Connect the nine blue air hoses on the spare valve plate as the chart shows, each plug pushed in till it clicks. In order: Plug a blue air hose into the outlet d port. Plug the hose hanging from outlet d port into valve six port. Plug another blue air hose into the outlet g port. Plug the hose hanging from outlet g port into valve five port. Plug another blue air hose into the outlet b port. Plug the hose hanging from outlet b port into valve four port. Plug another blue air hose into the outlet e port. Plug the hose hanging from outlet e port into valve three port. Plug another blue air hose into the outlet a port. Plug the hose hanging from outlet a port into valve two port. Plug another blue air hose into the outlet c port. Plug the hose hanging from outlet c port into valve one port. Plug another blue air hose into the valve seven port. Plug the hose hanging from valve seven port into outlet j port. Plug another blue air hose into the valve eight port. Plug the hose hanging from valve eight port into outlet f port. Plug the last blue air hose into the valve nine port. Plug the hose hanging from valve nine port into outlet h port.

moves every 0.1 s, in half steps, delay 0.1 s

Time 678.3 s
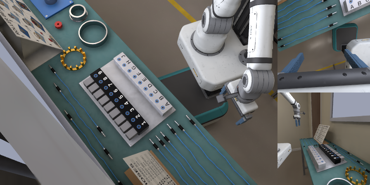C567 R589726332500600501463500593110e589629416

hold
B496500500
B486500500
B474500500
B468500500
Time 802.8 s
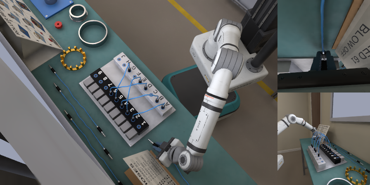C567 R527790310453579540436500423013e584704366

R523436511476508494500
R533422531458516488500
R540404552444526481500
R545398565436536477500
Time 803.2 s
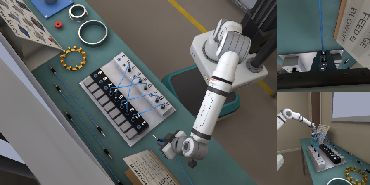C567 R532776313460588526430488430013e587693375

R541404582438546476500
R534416597447552476500
R520440613454554481500
R507462626455556486500
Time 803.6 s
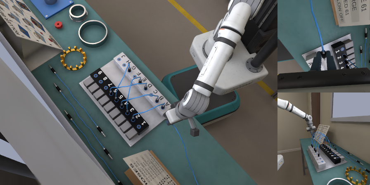C567 R539758331478597496409478464013e594671406

R494482633450556490500
R489494629447552495500
R481502606448542497500
R477508582450530498500
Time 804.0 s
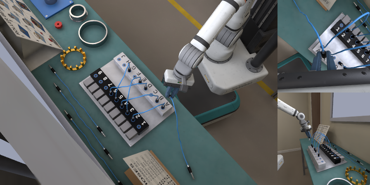C567 R538755357477593470403479509013e607663435

R470510563452524498500
R462514538458518498500
R456518515462514497500
R452526498464510497500
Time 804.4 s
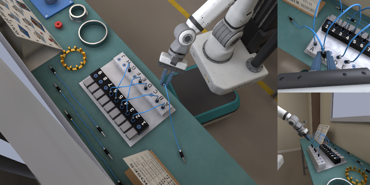C567 R532757368472579446405487530013e616663444

R454530491462510497500
R460530487465508499500
R471536491473506500500
R484536496484504502500
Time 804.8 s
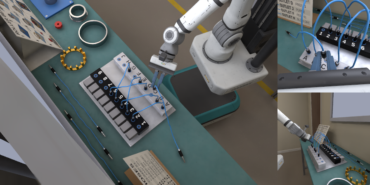C567 R523764367470565430408498538013e606663438

R496524499
hold
hold
hold
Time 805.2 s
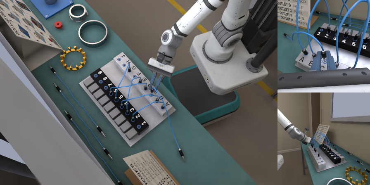C567 R522768366468561427408499539013e599664435

R500502500500500498500
R500508502
R499514504497500497500
R500514502
R500512500
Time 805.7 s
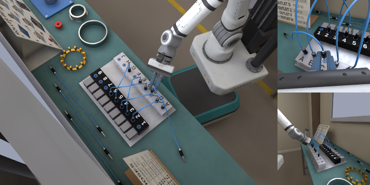C567 R522770367470561427408501539013e597664434

R502512500
R500514500
R500516500
R500516500
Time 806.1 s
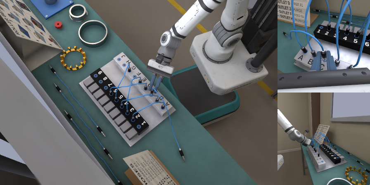C567 R522772367470561427408502539013e595665434

R500512502
hold
hold
hold
